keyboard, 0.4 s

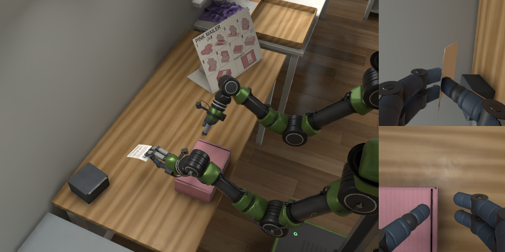R 71 1233 1085, -28 95 13, 32 -4 95, 27, tips 0 -23 145, 12 22 146, -12 22 147. L -147 1178 906, -82 15 56, 12 99 -10, 0, tips 0 5 145, 12 -6 146, -12 -6 146. Base. Camera 2156, 0 75 67, 100 0 0

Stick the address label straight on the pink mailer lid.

R> x18 thumb 0 4 -1 index 0 -4 -1 middle 0 -4 -1 L> d98 f13 w16 q4 j1
